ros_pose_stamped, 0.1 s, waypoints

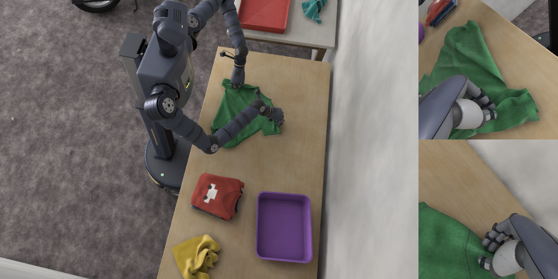R 561 81 797, 4 2 -100, 92 38 5, 14, tips 15 32 124, 21 62 125, 4 60 125, -13 61 121, -28 62 109. L 304 256 802, 0 14 -99, -1 99 14, 0, tips 16 -41 125, 20 -55 127, 6 -50 127, -13 -47 122, -28 -49 109. Base. Camera 469 -887 2382, -13 43 -89, 97 24 -2
right_pose: {position: {x: 0.5613, y: 0.0814, z: 0.7968}, orientation: {x: 0.556, y: 0.831, z: 0.022, w: 0.011}}
right_gripper: {position: 0.0139}
right_thumb: {thumb_x: 0.0149, thumb_y: 0.0321, thumb_z: 0.1245}
right_index: {index_x: 0.0211, index_y: 0.0623, index_z: 0.1252}
right_middle: {middle_x: 0.0041, middle_y: 0.0598, middle_z: 0.1253}
right_ring: {ring_x: -0.0128, ring_y: 0.0609, ring_z: 0.1215}
right_little: {little_x: -0.0277, little_y: 0.0624, little_z: 0.1092}
left_pose: {position: {x: 0.3042, y: 0.2556, z: 0.8017}, orientation: {x: -0.006, y: 0.997, z: 0.072, w: 0.001}}
left_gripper: {position: 0.0000}
left_thumb: {thumb_x: 0.0159, thumb_y: -0.0414, thumb_z: 0.1254}
left_index: {index_x: 0.0197, index_y: -0.0551, index_z: 0.1267}
left_middle: {middle_x: 0.0057, middle_y: -0.0501, middle_z: 0.1268}
left_ring: {ring_x: -0.0127, ring_y: -0.0473, ring_z: 0.1219}
left_little: {little_x: -0.0275, little_y: -0.0490, little_z: 0.1091}
base: {forward: 0.0000, left: 0.0000, turn_left: 0.000}

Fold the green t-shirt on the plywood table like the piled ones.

right_pose: {position: {x: 0.5579, y: 0.0785, z: 0.7928}, orientation: {x: 0.556, y: 0.831, z: 0.017, w: 0.015}}
right_gripper: {position: 0.0007}
right_thumb: {thumb_x: 0.0149, thumb_y: 0.0388, thumb_z: 0.1244}
right_index: {index_x: 0.0211, index_y: 0.0548, index_z: 0.1252}
right_middle: {middle_x: 0.0041, middle_y: 0.0517, middle_z: 0.1254}
right_ring: {ring_x: -0.0128, ring_y: 0.0528, ring_z: 0.1216}
right_little: {little_x: -0.0278, little_y: 0.0541, little_z: 0.1092}
left_pose: {position: {x: 0.3046, y: 0.2549, z: 0.8008}, orientation: {x: -0.006, y: 0.998, z: 0.069, w: -0.002}}
left_thumb: {thumb_x: 0.0202, thumb_y: -0.0796, thumb_z: 0.1058}
left_index: {index_x: 0.0196, index_y: -0.0320, index_z: 0.1164}
left_middle: {middle_x: 0.0047, middle_y: -0.0372, middle_z: 0.1195}
left_ring: {ring_x: -0.0127, ring_y: -0.0472, ring_z: 0.1219}
left_little: {little_x: -0.0275, little_y: -0.0497, little_z: 0.1090}
